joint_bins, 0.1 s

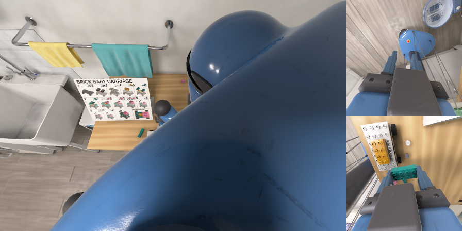R joints 2 -27 140 -1 -113 -41, 258 -225 115, 1 -1 -100, 63 -78 2, 63. L joints 6 -26 135 0 -109 -6, 265 234 91, 0 0 -100, 0 -100 0, 40. Torso joints 831. Base. Head -53 66. Camera 65 -47 825, 24 -33 -91, -80 -60 0

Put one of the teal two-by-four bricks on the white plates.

108 124 130 128 129 154 143 128 128 128 128 128 128 110 128 128 128 128 128 128
